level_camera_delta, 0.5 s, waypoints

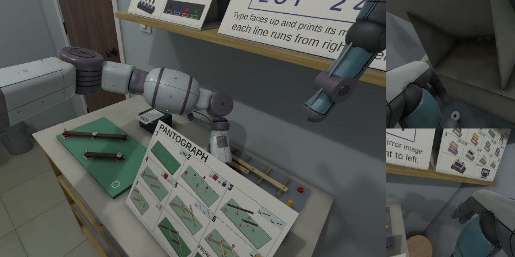R 192 87 174, 0 100 -1, 100 0 7, 119, tips 21 -14 152, 30 130 154, 6 130 155. L 110 568 512, 0 100 -2, -19 2 98, 17, tips 24 -32 133, 26 -85 135, 9 -54 93. Base. Camera 609, 3 58 81, 100 -6 0

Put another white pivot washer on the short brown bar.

R500500500t500500500 L502536492500500500501t500501501i500500500m500499499 B500500500
